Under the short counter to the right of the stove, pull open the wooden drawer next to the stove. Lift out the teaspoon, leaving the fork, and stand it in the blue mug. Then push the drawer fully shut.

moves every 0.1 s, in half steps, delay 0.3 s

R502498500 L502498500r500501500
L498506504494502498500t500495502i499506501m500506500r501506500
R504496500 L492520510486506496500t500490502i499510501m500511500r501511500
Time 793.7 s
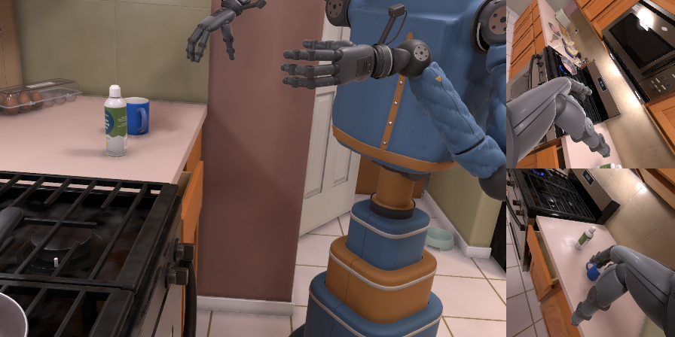C521 R477554607500600500417500444096t517487622i529606624m506607625r482607621e534462673 L526531486407500536536483592096t517513622i529394623m506393625r482393621e633583478

L484536514480510495500t500492502i500504501m500503500r500505500
L477548519474512493500t500496500i500502500m500501500
L475554523468512491500t500498500i500502500m500503500r500502500
R502498500 L475554523468512491500t500491502i499508501e503488482
L473552523468514491500t500499500i500501500m500502500r500502500
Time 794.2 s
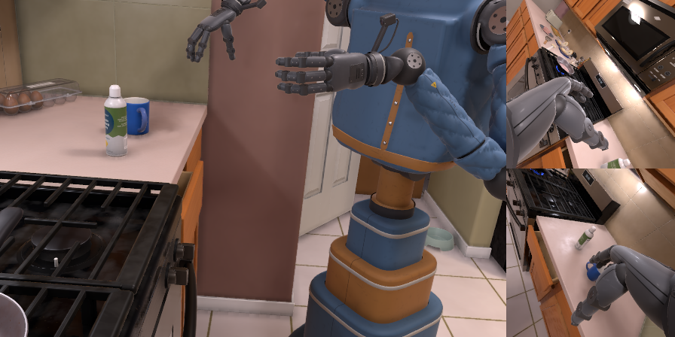C521 R478554607500600500417500444096t517487622i529606624m506607625r482607621e534461673 L522539490410509542541495591088t517504624i528400625m506399625r483401621e635583477

L473554523468514491500t500496500i500501500m500501500r500502500
L475554523468514491500t500490500i500505500m500503500r500501500
L475554525468514491500t500502500i500500499m500501500
L473552525470512491500t500505499i500498500
L473552525470512491500
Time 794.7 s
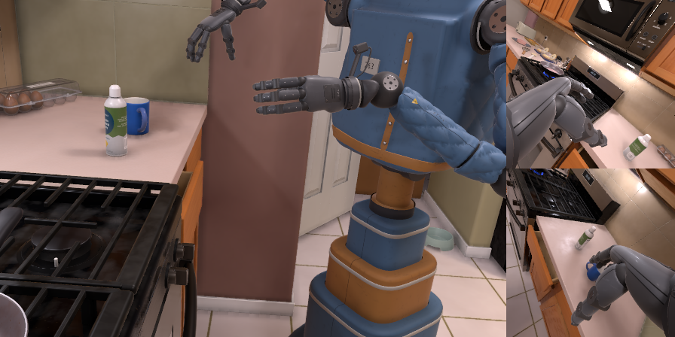C521 R477554607500600500417500444096t517487622i529606624m506607625r482607621e534462673 L514556496417531546553519583076t517498624i528406625m506404625r483404621e634580473

L473552525468514491500e474484487
L475554525468514491500e470482487
L475554525468512491500
L473554525468512491500
L473552525468514491500
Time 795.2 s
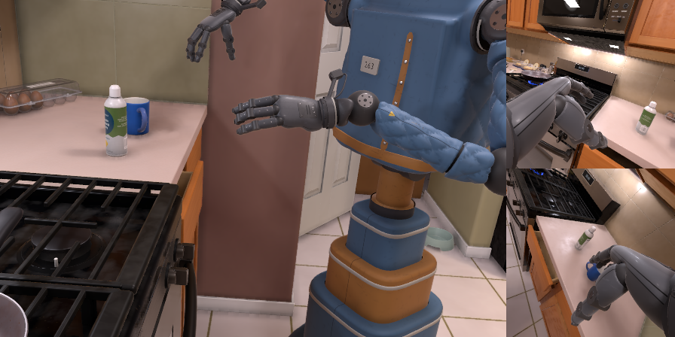C521 R477554607500600500417500444096t517487622i529606624m506607625r482607621e534462673 L507571502426550544564535568082t517502624i528404625m506404625r483404621e629578471

L473552525470514489500
L473554527470514489500
L473554527468514491500
L475554527468512491500e454488509
L475552527468512491500
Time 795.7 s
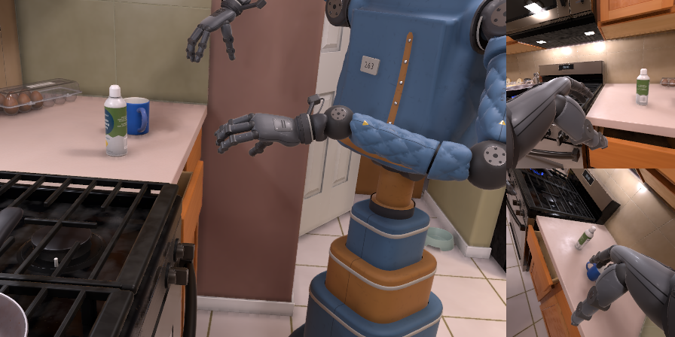C521 R477554607500600500417500444096t517487622i529606624m506607625r482607621e534462673 L499587509436569535575546547082t517503623i528404625m506404625r483404621e620575471

L473554527468514491500
L473554527470514491500
L473554527470512491500
L473554527468512491500
L477548525472512493500
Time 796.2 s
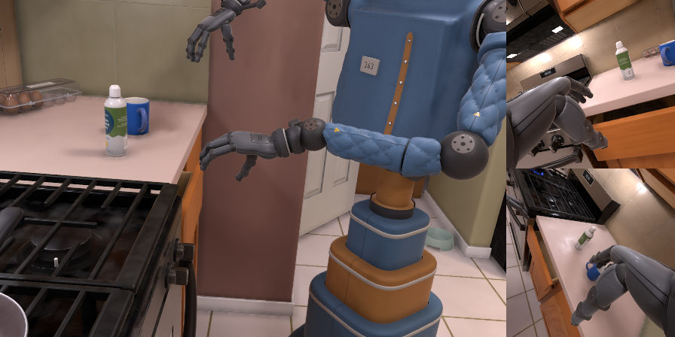C521 R477554607500600500417500444096t517487622i529606624m506607625r482607621e534462673 L490605517448584517585549518082t517503623i528404625m506404625r483404621e605572476

L483538519478510495500
L490522510486506496500e472488517
L498506504494502498500
hold
hold
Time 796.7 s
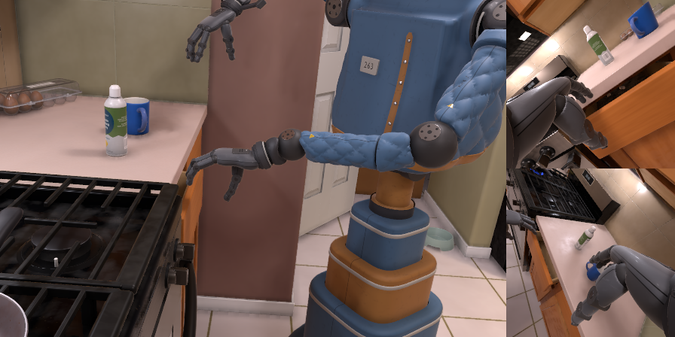C521 R477554607500600500417500444096t517487622i529606624m506607625r482607621e534461673 L484618522454589502589546499082t517503623i528404625m506404625r483404621e596571483

hold
hold
hold
L504494500
L506494500
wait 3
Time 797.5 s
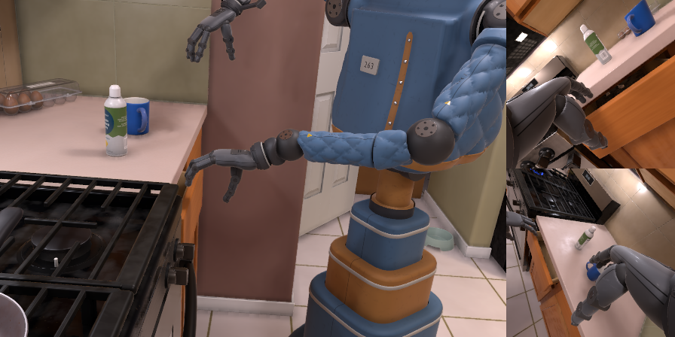C521 R477554607500600500417500444096t517487622i529606624m506607625r482607621e534461673 L484618522454589501589546498082t517503623i528404625m506404625r483404621e595569483

Rm500498500
Rm500481499r501490501
Rm500456486r504458495
Ri500499500m500444464r505436468
Rm500456457r504446448
Rm500479467r501474452
hold
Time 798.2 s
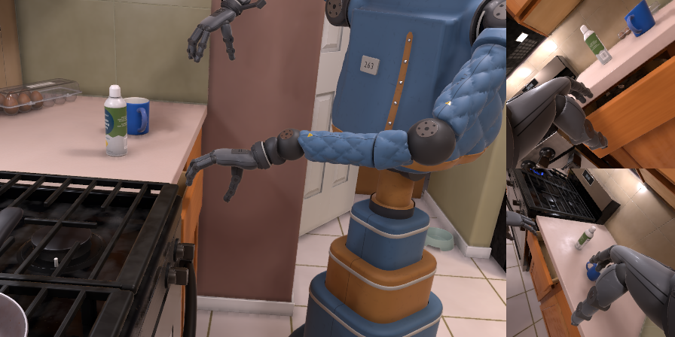C521 R477554607500600500417500444093t517487622i529606624m506587623r483593622e534461673 L484618522454589501589546498082t517503623i528404625m506404625r483404621e595569483

Rm500498493r500500492
Ri500499501m500500495r500500497
Rt500506502i499489502 L498506500
Rt500511502i498483500 L492518500
Rt500512502i499486499 L488528500
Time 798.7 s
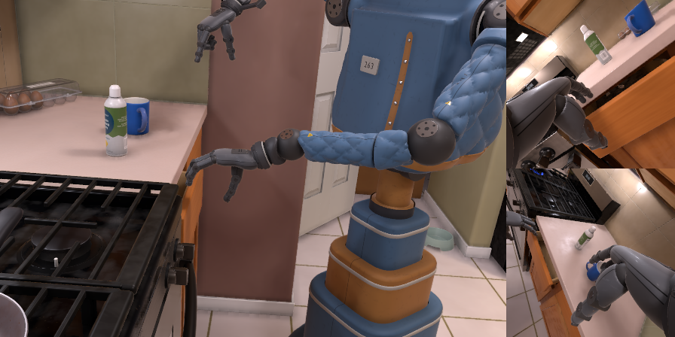C521 R477554607500600500417500444071t517487622i529605624m506543578r487540568e534461673 L484618522454589501589546498082t517503623i528404625m506404625r483404621e595569483

Rt500511500i499490493 L482538501
Rt500510495i499490487 L480544501
Rt500509491i499489486 L480544501
Rt500511485i499490490 L496536500
Rt500511487i499492496 L518522499
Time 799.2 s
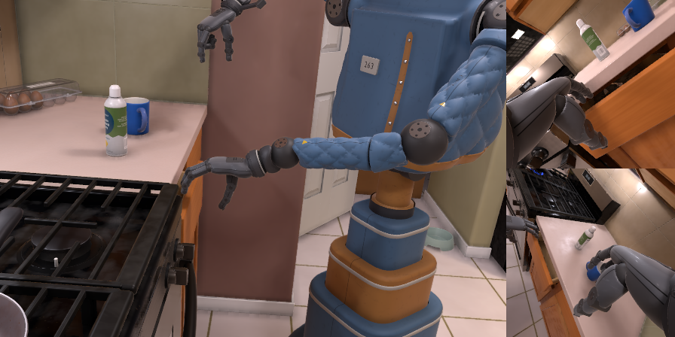C521 R477554607500600500417500444049t517500624i527587623m506544575r487540566e534461673 L481624522455589501589545498082t517503623i528404625m506404625r483404621e592571489

Rt500511492i500497499 L550512497500502500500
Rt500501500i500498499 L582506494500506498500i500503500e558516438
R506496490500498502500t500506498i499492497m500500498r500500498 L604504493500508494500i500505500r500502500
R505494476498496502500t500503499i500499500m500500501r500500501 L612502493498508494500i499506501
R507494464498494502500t501507497i500496499m500500499r500500499 L614500493498510494500i499506501
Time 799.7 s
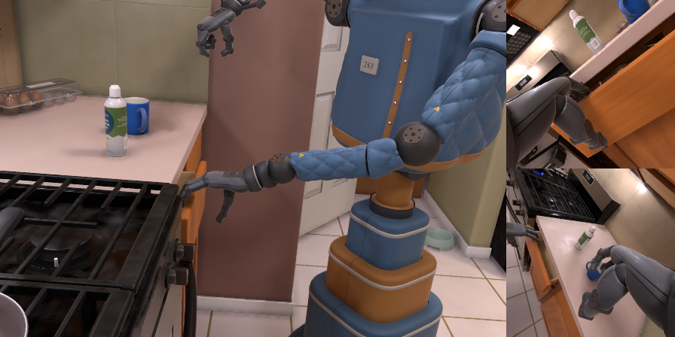C521 R477554607500600500417500444024t517518608i526572609m506544575r487540566e534461673 L484633522454589502589546497084t517503623i528400624m506404625r483403621e598576490

R509494452498492502500t500501500i500503502m500500501r500500501 L612500491500510494500i499506501
R508492444498490502500 L612502491500510494500i499507501e574488444
R508492444496490504500 L614502491500510494500
R508492444496490504500 L614500491500510492500
R510492446496490502500 L614500493500510492500
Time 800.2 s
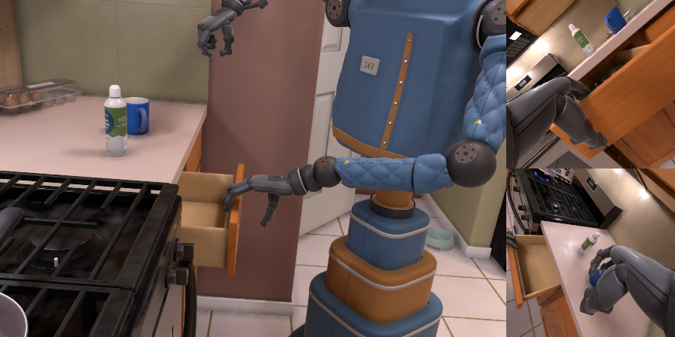C521 R478554599499600499420498440017t518523607i526568608m506544574r487540566e530463672 L510632521458590504590543490083t517503623i528403624m506404625r483404621e616577476

R508492446496490504500 L614500491500510494500
R508492444496490504500 L614500491498510494500
R508492444496490502500 L598500493498508494500i499505501e567470474
R508492446498490502500 L578500496e552476483
R508492446498490504500e471512471 L552482499500502498500i500503501e536478483
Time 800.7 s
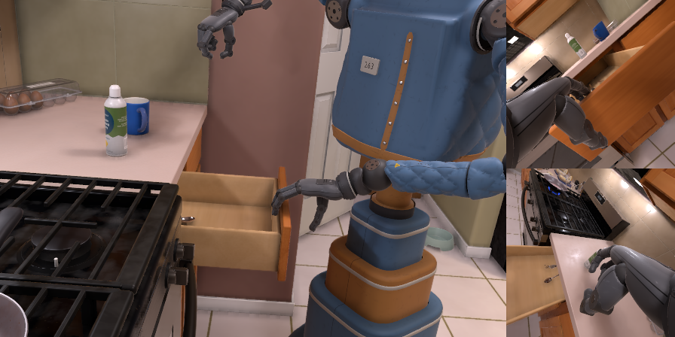C521 R480552584496600496426494433019t517521608i526571609m506544575r487540566e522465665 L540632519462592508590538481082t517503623i528404624m506404625r483404621e638572464

R508492446496490504500e469518475 L526450499i500501501
R507492448496490504500e471516473 L522430497502504502500i500498500
R506492446496490504500e471518471 L536426491504510508500i500496499
R509494450496492502500e475518473 L552442483504516514500
R509492458496492502500e479514475 L561464480507518518500
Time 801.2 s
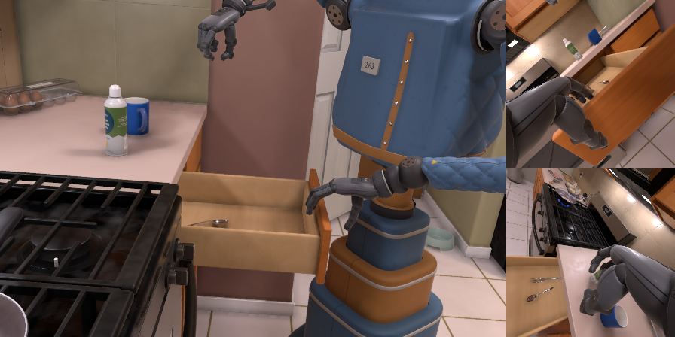C521 R482551568494600493433491427019t517521608i526571609m506544575r487540566e515466656 L557627518465593508590536477080t517503623i528409626m506404625r483404621e651565459

R507494464496492502500e481514479 L565478480509518518500i500499500
R505494472498494502500e483514482 L556486484506516514500
R503496480498496502500e486514486 L538494491502512508500
R504498484e488512490 L528496493502510506500
R502498486498498500500e490512492 L528494493502508506500
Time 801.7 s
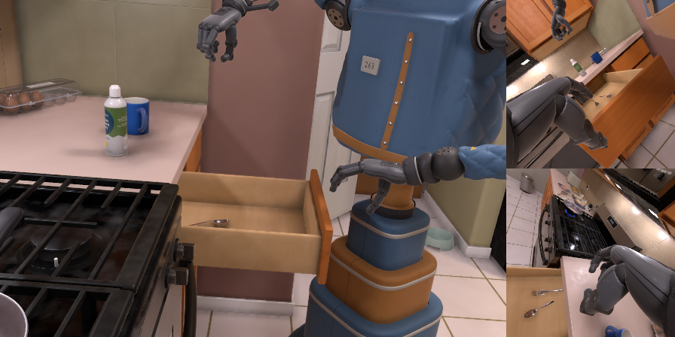C521 R483550554492599490440487421019t517521608i526571609m506544575r487540566e508471648 L572613513454587520580550467082t517503623i528405625m506404625r483404621e673552457

R502496492e494508494 L522496493502506504500
Re498504498
L502498500
hold
hold
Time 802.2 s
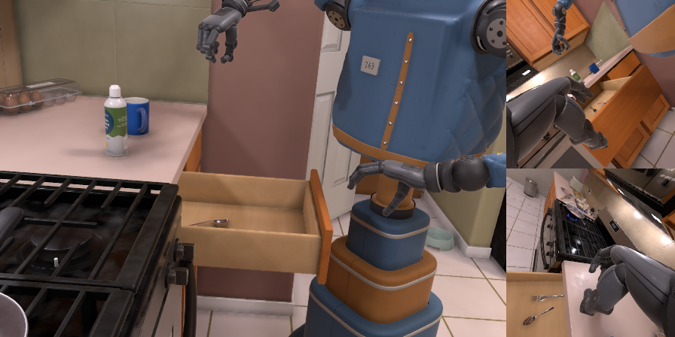C521 R483549550492599489441486420019t517521608i526571609m506544575r487540566e506473646 L578612512452584525575554462082t517503623i528405625m506404625r483404621e683554464

hold
hold
R504496504 L500498502
hold
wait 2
L502500502
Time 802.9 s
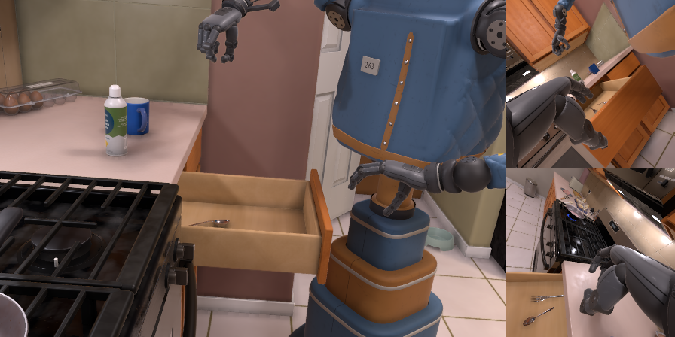C521 R483549550492599489441486420019t517521608i526571609m506544575r487540566e506473647 L578612512452584525575554462082t517503623i528405625m506404625r483404621e684554464

R502508502e500506496 L502508502e500510502
R500522502e500516494 L502522502e498522498
R500536500e498528492 L502536500e496532494
R500546500e496538492 L500546500e496540496
R502548502e494542494 L500548500e496544500
R502540502e494540496 L502540502e498540498
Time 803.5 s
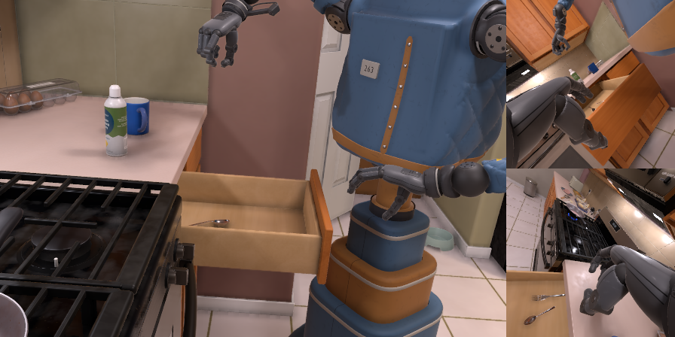C521 R483554550492599489441486420019t517521608i526571609m506544575r487540566e506477646 L578618512452584525575554462082t517503623i528405625m506404625r483404621e683558464

R502536502e496538498 L502536502e498536496
R502536502e496538498 L502536502e496536494
R502536502e496538498 L502536500e496536494
R502538502e494540498 L502538500e496538496
R502538502e494540498 L500538502e496538496
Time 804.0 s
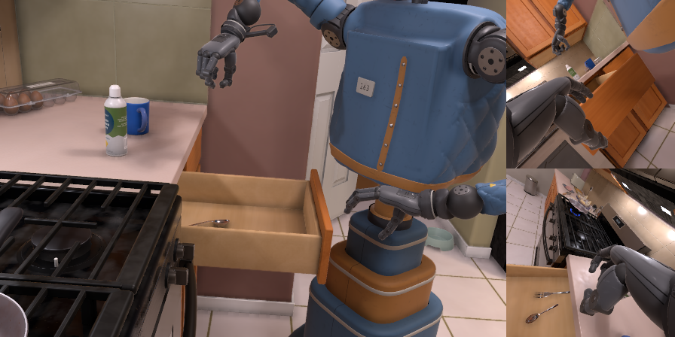C521 R483567550492599489441486420019t517521608i526571609m506544575r487540566e504488645 L578630512452584525575554462082t517503623i528405625m506404625r483404621e682570464

R502538502e494538496 L500538502e496538498
R502534502e496536498 L502534502e498536496
R502530502e496536500 L502532502e498534494
R502526502e500532500 L502526502e498530492
R502512502e502520500 L502514500e498520492
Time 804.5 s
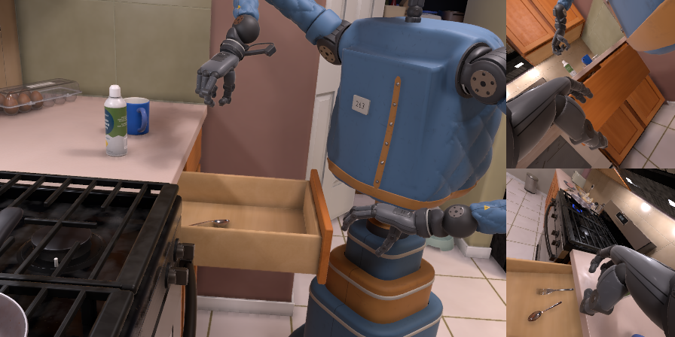C521 R483577550492599489441486420019t517521608i526571609m506544575r487540566e503497645 L578640512452584525575554462082t517503623i528405625m506404625r483404621e682578463

Le498506496
R504496502
hold
hold
hold
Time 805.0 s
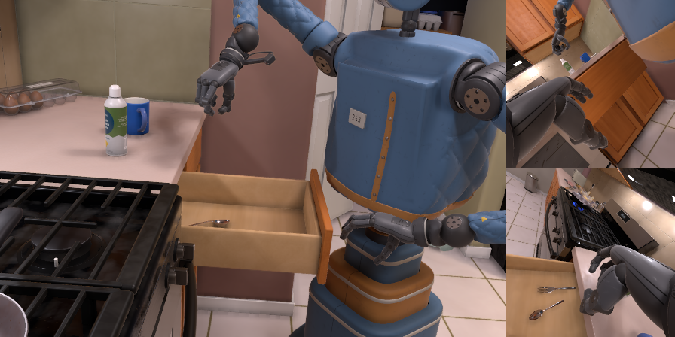C521 R484581550492599489441486420019t517521608i526571609m506544575r487540566e503503646 L578644512452584525575554462082t517503623i528405625m506404625r483404621e682584462

R500502502 L502502502
R500516502e496514494 L502514502e498516500
R500534500e494530494 L502532502e496532498
R500546500e490544494 L500546500e496542498
R500548500e486548496 L500548500e494544498
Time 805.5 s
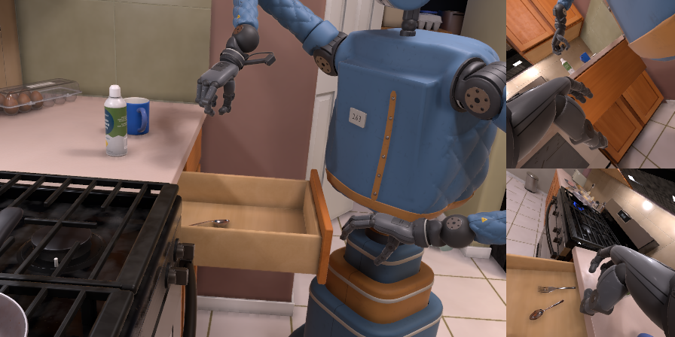C521 R483582550492599489441486420019t517521608i526571609m506544575r487540566e503503646 L578645512452584525575554462082t517503623i528405625m506404625r483404621e682584462

R502542502500500500500e488544498 L502542502e496540498
R502536502e492540498 L502536502e498536496
R502536502e492540498 L502536500e496536496
R504532502e494538500 L502534500e498534496
R504516502e500528504 L502518502e498526494
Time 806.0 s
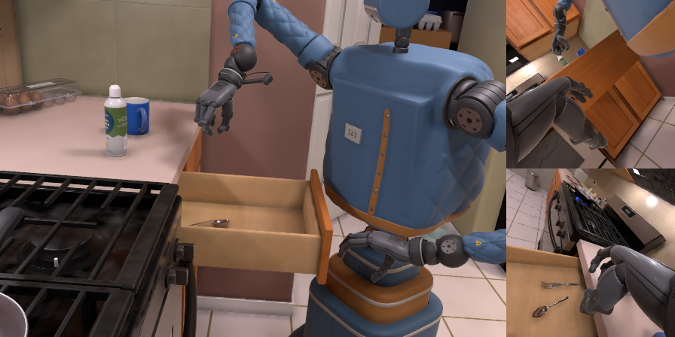C521 R483595550492599489441486420019t517521608i526571609m506544575r487540566e500514645 L578658512452584525575554462082t517503623i528405625m506404625r483404621e681595462

R504500504e504510502 Le500510494
hold
L502498500
hold
hold
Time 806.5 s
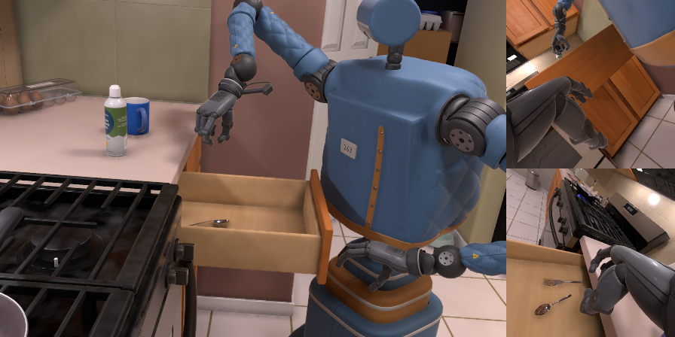C521 R484600550492599489441486420019t517521608i526571609m506544575r487540566e500522646 L578663512452584525575554461082t517503623i528405625m506404625r483404621e681602461

R500524496502498502500
R498550492504496502500
R496572490508496500500
R496586488508494500500
R496592486508494500500
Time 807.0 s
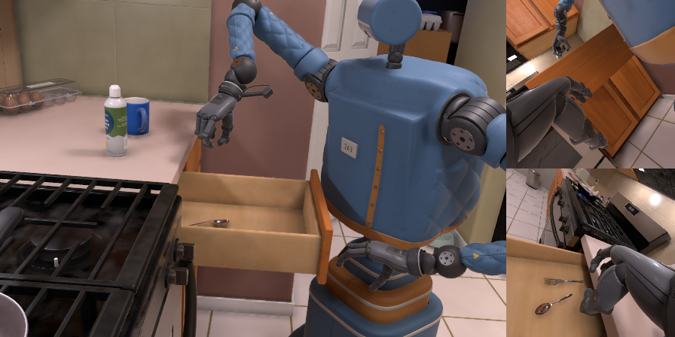C521 R483606549492599491443487419019t517521608i526571609m506544575r487540566e497524643 L578664512452584525575554462082t517503623i528405625m506404625r483404621e681602461

R496592486508494500500
R496592486508494500500 L502498502
R494592488508496500500
R490586490508496500500
R482576491506496500500
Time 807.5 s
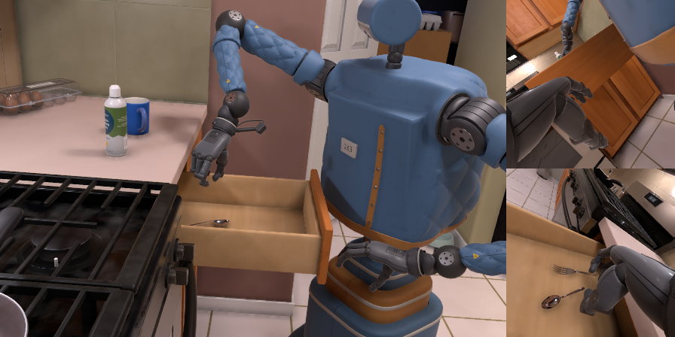C521 R482631545493600499447495415019t517521608i526571609m506544575r487540566e486538629 L578664512452584525575554462082t517503623i528405625m506404625r483404621e681602461

R468560495504496500500
R460544499
R462528501
R470518503
R482508503
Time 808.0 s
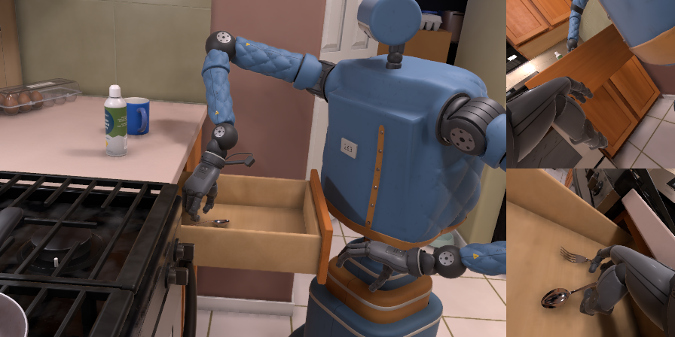C521 R476650543493600504450500413019t517521608i526571609m506544575r487540566e482549621 L578664512452584525575554462082t517503623i528405625m506404625r483404621e681602461

hold
hold
R502496500
R500498500t500503500i500497500
R494504500t500505500i500495500
R490512500
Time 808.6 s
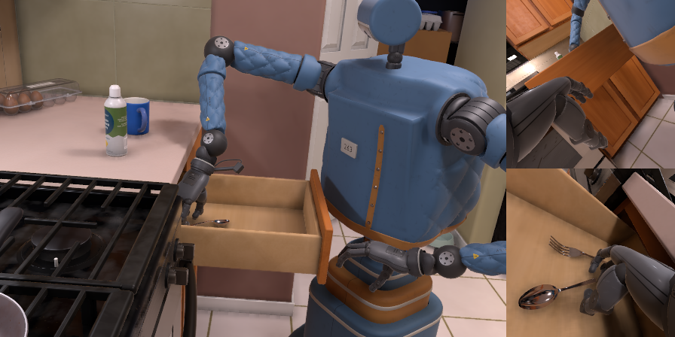C521 R470654543493600504450500413019t517521608i526571609m506544575r487540566e481552620 L578664512452584525575554462082t517503623i528405625m506404625r483404621e681602461

R492516500i500495500
R494516500t500502500i500495500
R498508500t500502500i500495500
Rt500502500i500495500
R502504504t500503500i500495500
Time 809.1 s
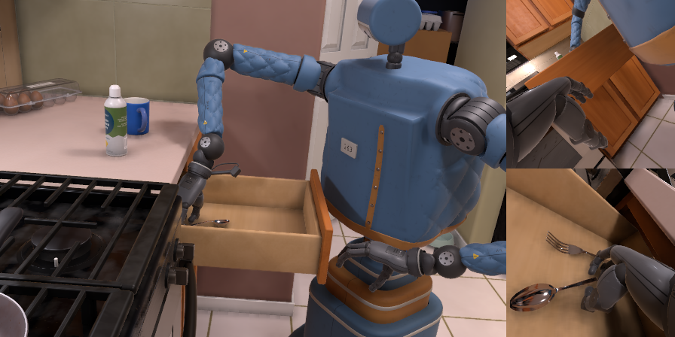C521 R468657543493600504450500413011t517526608i525563609m506544575r487540566e481555619 L578664512452584525575554462082t517503623i528405625m506404625r483404621e681602461

Rt500503500i500495500
Rt500504500i500496500
Ri500496500
Rt500503501i500496501
R502502504t500499500i500500501
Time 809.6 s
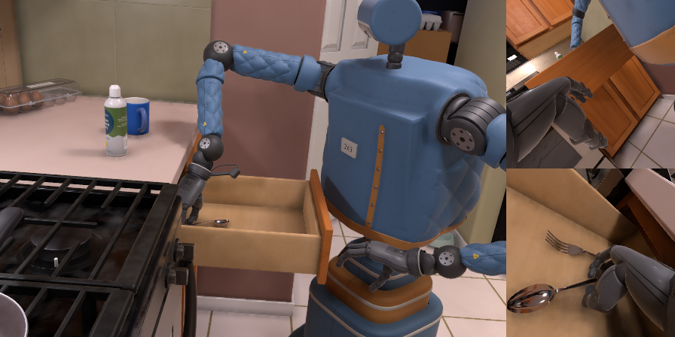C521 R468657543493600504450500413004t517530607i525557608m506544575r487540566e481555619 L578664512452584525575554462082t517503623i528405625m506404625r483404621e681602461

R502498504t501502499i500498499m500500499r500500499
R504492504t501505498i500496497m500500497r500500497
R510482504t501506497i500495496
R516472502t501507498i500494497m500500497r500500497
R526468501t500505499m500500497r500500497
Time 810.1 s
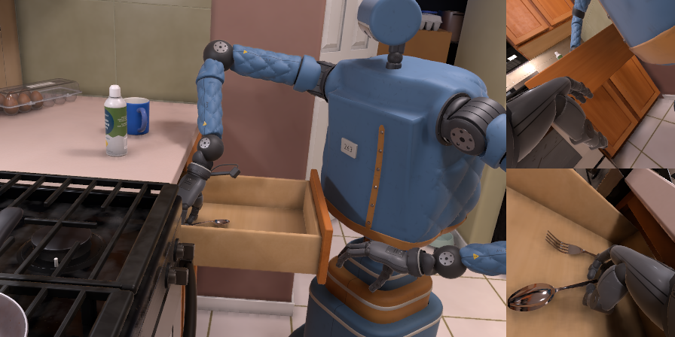C521 R468657543493600504450500413000t518533607i525554608m506544574r487540565e481555619 L578664512452584525575554462082t517503623i528405625m506404625r483404621e681602461

R534464501t499499502i500502503m500500503r500500503
R534456501t499502502i500501503
R532450501t500503502
R522460501t500504501i500499501e504482510
R510482502t500504500
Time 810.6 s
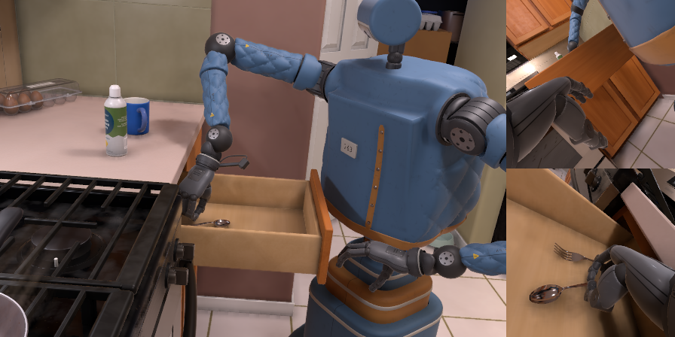C521 R475648543493600504450500413000t517537607i524551608m506544573r487540565e482548621 L578664512452584525575554462082t517503623i528405625m506404625r483404621e681602461

Rt500502499i500497499
Rm500500497r500500498
Rt501502498r500500497
R500502502500496502500t500500499i500500499r500500498
R498508500498492502500t500493500i501509500m500500501r500500501
R496514500496490502500t500487501i501515501m500500503r500500502
